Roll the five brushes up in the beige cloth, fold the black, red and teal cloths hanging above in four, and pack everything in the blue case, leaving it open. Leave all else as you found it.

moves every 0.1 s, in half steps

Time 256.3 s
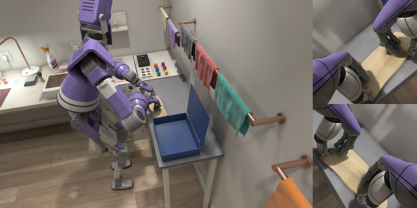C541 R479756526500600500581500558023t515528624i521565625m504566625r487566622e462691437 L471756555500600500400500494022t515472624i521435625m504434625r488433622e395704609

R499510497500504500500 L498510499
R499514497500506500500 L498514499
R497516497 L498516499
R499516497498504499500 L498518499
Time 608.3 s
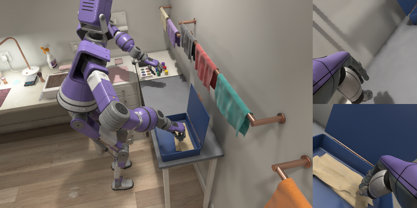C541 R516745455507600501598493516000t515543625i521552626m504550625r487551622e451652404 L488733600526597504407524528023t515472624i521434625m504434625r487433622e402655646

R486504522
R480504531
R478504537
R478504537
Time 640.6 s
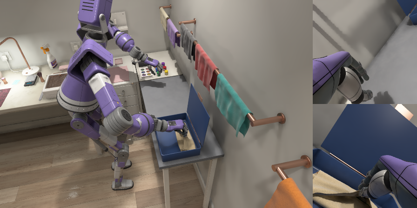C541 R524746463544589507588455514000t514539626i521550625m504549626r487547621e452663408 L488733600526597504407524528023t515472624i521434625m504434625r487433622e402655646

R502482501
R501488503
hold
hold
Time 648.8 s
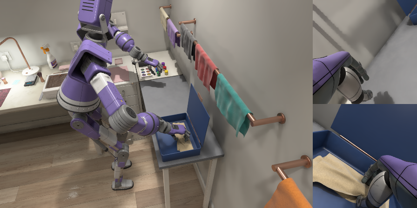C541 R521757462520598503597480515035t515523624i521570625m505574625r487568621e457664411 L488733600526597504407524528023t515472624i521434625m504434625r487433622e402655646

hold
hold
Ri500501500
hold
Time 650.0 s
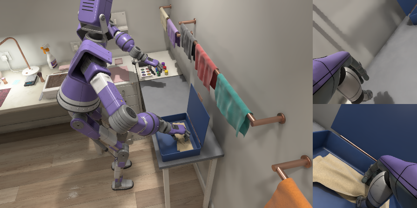C541 R521757462520598503597480516036t515522624i521570625m505574625r487567621e457664411 L488733600526597504407524528023t515472624i521434625m504434625r487433622e402655646

hold
hold
hold
hold
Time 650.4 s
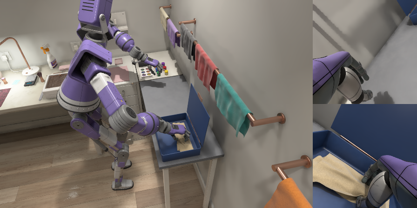C541 R521757462520598503597480516036t515522624i521570625m505574625r487567621e457664411 L488733600526597504407524528023t515472624i521434625m504434625r487433622e402655646

hold
hold
hold
hold
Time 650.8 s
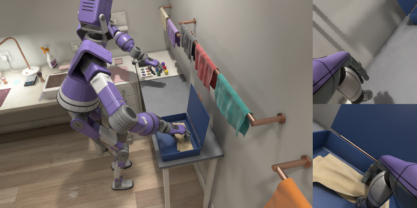C541 R521757462520598503597480516036t515522624i521570625m505574625r487567621e457664411 L488733600526597504407524528023t515472624i521434625m504434625r487433622e402655646

hold
hold
hold
hold
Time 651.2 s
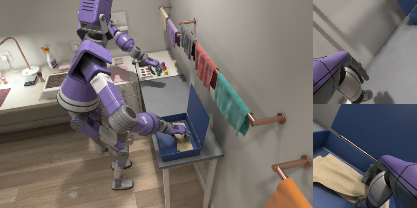C541 R521757462520598503597480516036t515522624i521570625m505574625r487567621e457664411 L488733600526597504407524528023t515472624i521434625m504434625r487433622e402655646

hold
hold
hold
hold
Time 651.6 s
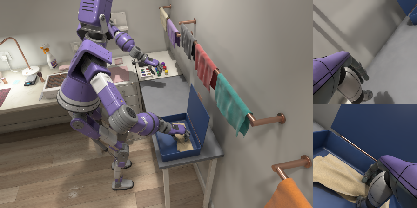C541 R521757462520598503597480516036t515522624i521570625m505574625r487567621e457664411 L488733600526597504407524528023t515472624i521434625m504434625r487433622e402655646

hold
hold
hold
hold
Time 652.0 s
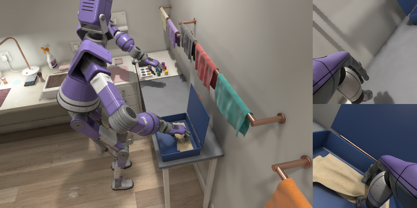C541 R521757462520598503597480516036t515522624i521570625m505574625r487567621e457664411 L488733600526597504407524528023t515472624i521434625m504434625r487433622e402655646

hold
hold
hold
hold
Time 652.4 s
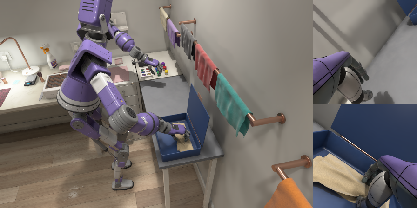C541 R521757462520598503597480516036t515522624i521570625m505574625r487567621e457664411 L488733600526597504407524528023t515472624i521434625m504434625r487433622e402655646

hold
hold
hold
hold
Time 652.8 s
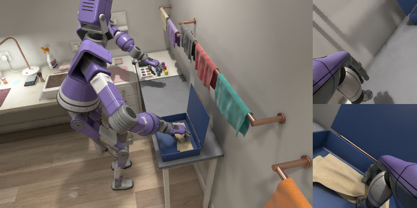C541 R521757462520598503597480516036t515522624i521570625m505574625r487567621e457664411 L488733600526597504407524528023t515472624i521434625m504434625r487433622e402655646

R498500499500500494500
R498500499502500490500
R496498499502500482500
R496496499504500476500
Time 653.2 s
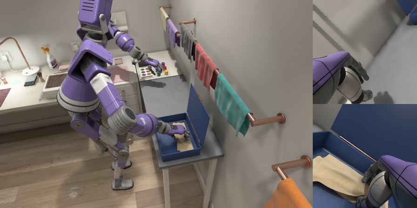C541 R521757462527596504595473515036t515522624i521571625m505574625r487567621e455665411 L488733600526597504407524528023t515472624i521434625m504434625r487433622e402655646

R494496498504500476500
R498494499503500480500t500496501i500506501m499502501r500509500
R501494503503500486500
R506494502m500502500r500507500
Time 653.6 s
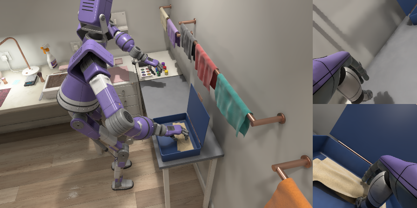C541 R521755462540591506590459515042t515519625i521575626m504575626r487574621e453668410 L488733600526597504407524528023t515472624i521434625m504434625r487433622e402655646

R506494500501500496500t500498500
R508494501
R508496501
R510496502
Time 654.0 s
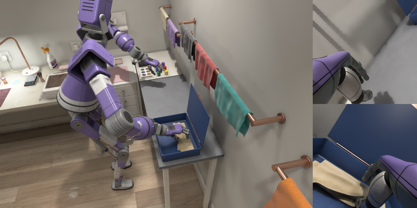C541 R522754462542591507590458514045t515517625i521576626m504576625r487576621e453668411 L488733600526597504407524528023t515472624i521434625m504434625r487433622e402655646

R510496502
R510496502
R510496502
R512498502
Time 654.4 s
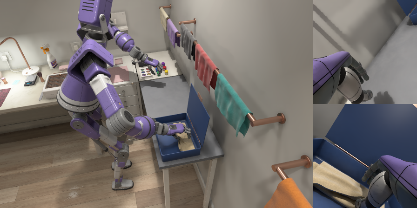C541 R524753463542591507590458514045t515517625i521576626m504576625r487576621e453668411 L488733600526597504407524528023t515472624i521434625m504434625r487433622e402655646

R512498502
R512498502
R510496502
R506494502
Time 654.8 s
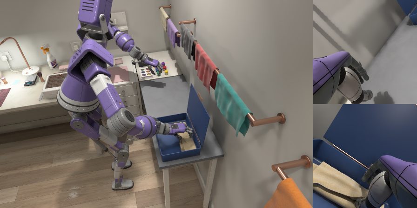C541 R527753463542591507590458514045t515517625i521576626m504576625r487576621e454668411 L488733600526597504407524528023t515472624i521434625m504434625r487433622e402655646

R502490501
R498486499e503486497
R494482498499500502500
R490482498499500504500
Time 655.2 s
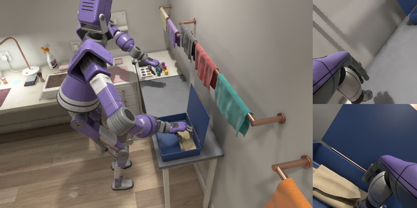C541 R527750463541591507590458514045t515517625i521576626m504576625r487576621e455665411 L488733600526597504407524528023t515472624i521434625m504434625r487433622e402655646

R485482499499500508500
R484476496498500510500
R482474496498500512500
R480476497498500512500
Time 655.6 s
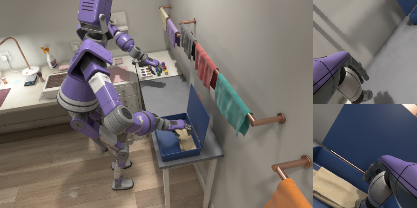C541 R523746462535593506592464515045t515517625i521576626m504576625r487576621e453661408 L488733600526597504407524528023t515472624i521434625m504434625r487433622e402655646

R484482498498500510500
R490488498
R496494501
R498498499499500502500
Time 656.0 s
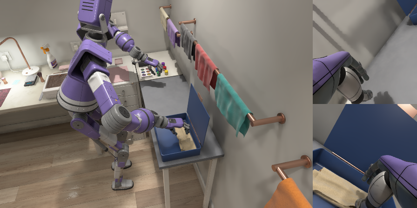C541 R521743462531595505594468515045t515517625i521576626m504576625r487576621e452658406 L488733600526597504407524528023t515472624i521434625m504434625r487433622e402655646

hold
hold
hold
hold
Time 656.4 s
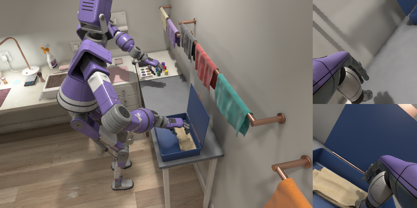C541 R520743462530595505594469515045t515517625i521576626m504576625r487576621e452658406 L488733600526597504407524528023t515472624i521434625m504434625r487433622e402655646

R501494504500498500500 L505492493t500505500i500495500m500496500r500496500
R500486513 L511482487496496499500t500510500i500490500m500490500r500490500
R497470526501496498500 L520464473493492495500i500491500
R495456538501494496500 L527450465491488495500
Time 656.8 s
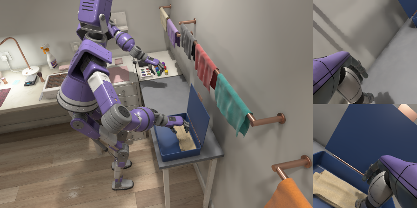C541 R520740465531595505594469516045t515517625i521576626m504576625r487576621e452657406 L490729598527596503406525525040t515480624i521425626m504425625r487425622e402655646

R492440550501492496500 L537434452488486491500
R492434559501492496500 L541426447487484489500
R491430565499492496500 L543424441490486488500
R495428568500492494500 L543422439492488487500e547536487
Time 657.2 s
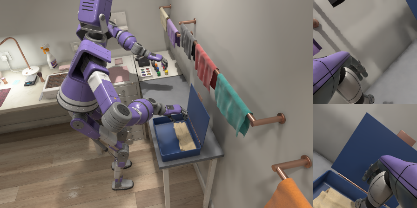C541 R519727476533594508592466521045t515517625i521576626m504576625r487576621e453655406 L498715587533594498407533512043t515482624i521424626m504424625r487423622e408660644

R500428566503492492500e528494512 L541424438495490485500e555540482
R503426567503494491500 L541422434497492484500e565546474
R506426566503494491500 L541424434498492482500e570548466
R505428568503494491500 L540426436500492483500
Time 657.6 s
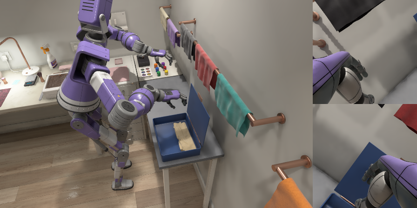C541 R519712490538592511588460525045t515517625i521576626m504576625r487576621e459654409 L507699574543590498410543505043t515482624i521424626m504424625r487423622e420669639

R505428568504494489500 L536432443499494485500
R505428568504496489500 L531442450498496487500
R506430566504496489500 L523460466500496489500
R507432564504496489500 L514474478
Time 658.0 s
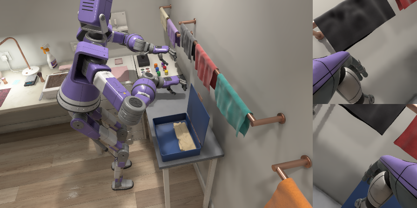C541 R521697504545588514584453526045t515517625i521576626m504576625r487576621e467655416 L513687564552586499414552502043t515482624i521424626m504424625r487423622e433676631

R507438558503496491500e545494540 L508488490
R506448549503496492500e540490536 L503496497501500498500
R503464533500496494500 L500500500
R501480520501498496500
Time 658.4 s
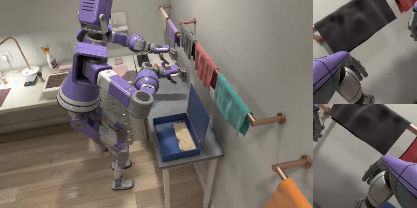C541 R522687514549585517581448528045t515517625i521576626m504576625r487576621e475654422 L514686563553585499415553501043t515482624i521424626m504424625r487423622e435677630

R500488511
hold
hold
hold
R500494500 L500492500499500502500
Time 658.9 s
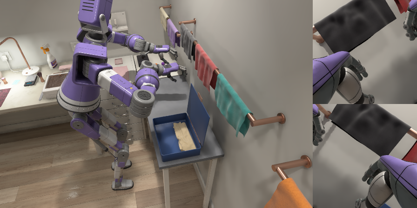C541 R522685515550585518580447528045t515517625i521576626m504576625r487576621e476654423 L514686563553585499415553502043t515482624i521424626m504424625r487423622e435677630

R499482502499500502500 L501482498499500504500
R498462506498500506500 L499462497500500506500
R498446510497500509500 L499446497501498509500
R497428514496502511500 L501426496500498511500e552458491
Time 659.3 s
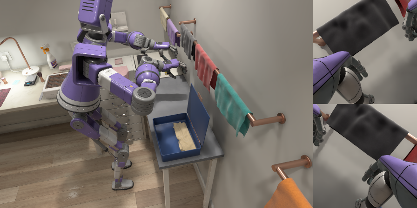C541 R522678516547587517582450528045t515517625i521576626m504576625r487576621e478651425 L514679562550587499413550501043t515482624i521424626m504424625r487423622e440674629

R496416516495502513500 L502416494500498513500
R497412514493502512500e527436527 L499412496501498515500
R497412514495502513500e523436523 L498410495501500515500
R496406511497500509500e517436523 L499404496500500511500
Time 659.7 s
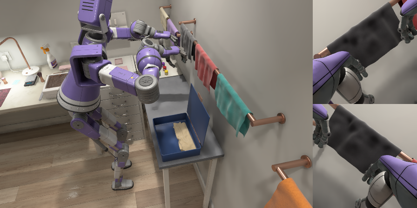C541 R521661519539591513586459529045t515517625i521576626m504576625r487576621e484638430 L514661561541591500409541500043t515482624i521424625m504424625r487423622e452663625

R497408508497500508500 L501408496499500508500
R501408504 L503410499e538434484
R503410503499500502500 L504410499e525418496
R506408502499500502500 L504408499e514400503
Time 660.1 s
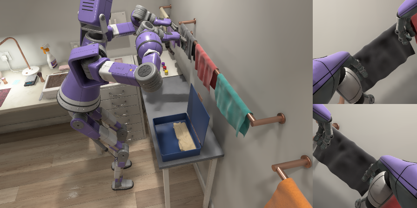C541 R521642520536593512588462529045t515517625i521576626m504576625r487576621e485628434 L514643561538593500407538500043t515482624i521424625m504424625r487423622e460649623

R506412502 L506414502e505402504
R512420502499500502500 L514422503501500503500e502416501
R522430504499500504500 L522430504501500504500e508436490
R536446507498500506500 L536446507500500506500
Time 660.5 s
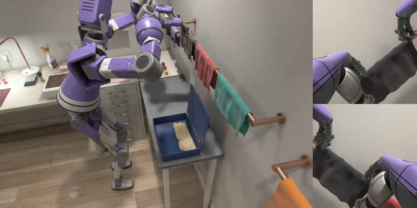C541 R523626520534593511589464529045t515517625i521576626m504576625r487576621e486619438 L516626561536593500407536500043t515482624i521424625m504424625r487423622e462632622

R546466508497500508500 L546464508499500508500
R550476509497500509500 L550476509498500510500
R548484509497500509500 L546484508499500508500
R534492506 L534492506500500506500
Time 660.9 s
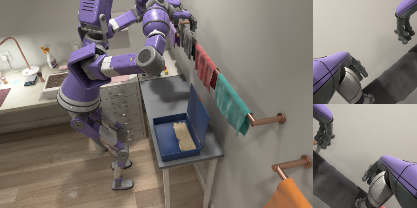C541 R532620522527596509591471530045t515517625i521576626m504576625r487576621e488616444 L525621563529596500404529500043t515482624i521424625m504424625r487423622e465628618

R520496503499500502500 L520496503
R508498501 L508498501
hold
L500500500500500500500
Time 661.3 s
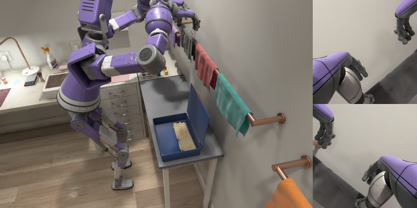C541 R535620522526596509591472531045t515517625i521576626m504576625r487576621e489616445 L528620563528596500404528500043t515482624i521424625m504424625r487423622e466627617

hold
hold
R502504501 L502504501
R504506501 L504508501
R508514501 L506514502
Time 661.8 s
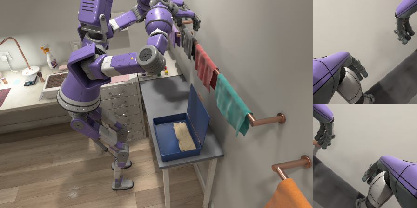C541 R535620522526596509591472530045t515517625i521576626m504576625r487576621e489616445 L528620563528596500404528500043t515482624i521424625m504424625r487423622e466628617

R511520500 L508518503
R513528500 L512524502
R512528502 L514526503
R512528502e501512496 L514530503
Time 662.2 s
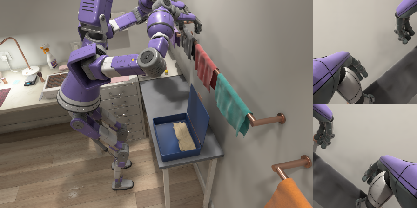C541 R537624523526596509591472530045t515517625i521576626m504576625r487576621e489619444 L530624564528596500404528500043t515482624i521424625m504424625r487423622e466631617

R513528500e501508498 L511528504
R513526500e500512494 L511526504
R511524500e500512494 L509522503
R508518501 L508518503
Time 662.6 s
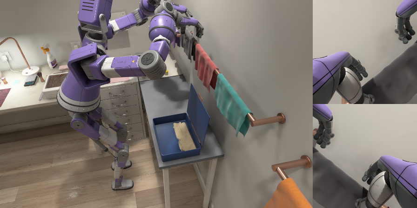C541 R540630523526596509591472530045t515517625i521576626m504576625r487576621e489622443 L533630564528596500404528500043t515482624i521424625m504424625r487423622e465634618

R506510500 L504510501
L502504501
R500502500
hold
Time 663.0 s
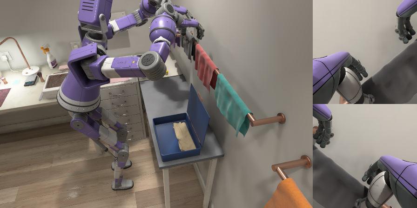C541 R541632523526596509591472530045t515517625i521576626m504576625r487576621e489622443 L533632565528596500404528500043t515482624i521424625m504424625r487423622e465635619

R500500500
Rt500504500i500496500m500498500r500497500 Lt500497500i500503500m500503500r500503500
Rt500506500i500494500m500495500r500495500 Lt500495500i500505500m500505500r500505500
Rt500506500i500494500r500495500 Li500505500m500505500r500505500
Rt500505500i500493500m500495501r500495500 Lt500496500i500505500m500505500r500505500
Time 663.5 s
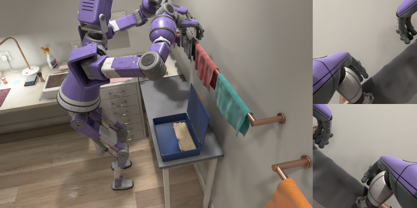C541 R541632523526596509591472530035t515522625i521571626m504572625r487572621e489622443 L533632565528596500404528500035t515478624i521428626m504428625r487428622e465635619

Rt500505500i500493500m500495501r500495500 Lt500497500i500505500m500505500r500505500
Rt500505500i500493500m500495500r500495500 Lt500497500i500506500m500505500r500505500
Rt500505500i500493500m500494500r500495500 Lt500497500i500506500m500505500r500505500
Rt500505500i500493500m500494500r500495500 Lt500497500i500506500m500505500r500505500
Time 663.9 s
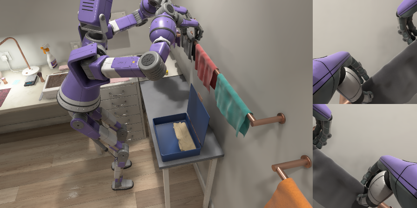C541 R541632523526596509591472530023t515527625i521563626m504567626r487566621e489622443 L533632565528596500404528500026t515475624i521434626m504434625r487433622e465635619

Rt500505500i500492500m500494500r500495500 Lt500497500i500506500m500505500r500505500
Rt500507500i500492499m500494500r500495500 Lt500496500i500506500m500505500r500505500
Rt500505499i500495498m500494499r500495500 Lt500495500i500507499m500505500r500505500
Rt500503499m500494499r500495500 Lt500494500i500505499m500505500r500505500
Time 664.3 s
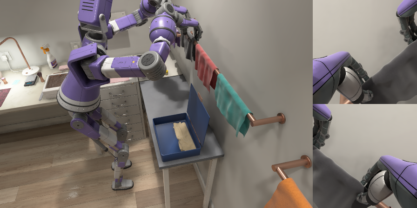C541 R541631523526596509591472530018t515528626i521562627m504560626r487559622e489622443 L533632565528596500404528500019t515474625i521439627m504441625r487440622e465635619

Rm500493499r500495500 Lt500496500i500503499m500506500r500505500
Rt500506499i500494499m500498499r500494500 Lt500498500m500506500r500506500
Rt500510498i500493498m500498498 Lt500495499i499505499m501503499r500505500
Ri500493498m500497498r501497499 Lt500490498i499507498m501504498r500505499
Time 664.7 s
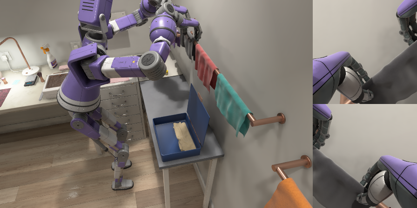C541 R541631523527596509591472530017t515528625i521561627m504559626r487556623e490622443 L534631565528596500404528500018t515474625i521439626m503442627r487446623e465635619

Rr501496498
Lr501503499
Rr501497499
hold
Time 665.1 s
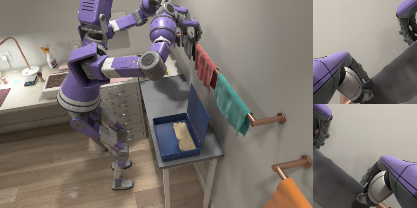C541 R541631523527596509591472531017t515528625i522561627m504558626r487556623e489622443 L534631565528596500404528500017t515474625i521440626m504442627r487446623e465635619

hold
Rr500497499
hold
hold
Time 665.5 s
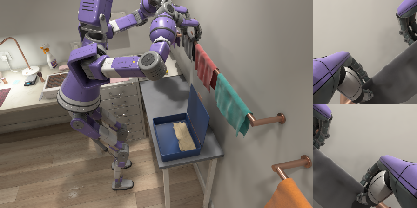C541 R541631523527596509591472530017t515528625i522561627m504558626r487556623e490622443 L534631565528596500404528500017t515474625i521440626m504442627r487446623e465635619

hold
hold
hold
hold
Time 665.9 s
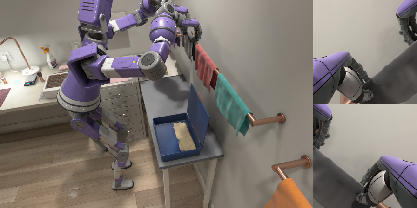C541 R541632523527596509591472530017t515528625i522561627m504558626r487556623e490622443 L534631565528596500404528500017t515474625i521440626m504442627r487446623e465635619

hold
hold
hold
hold
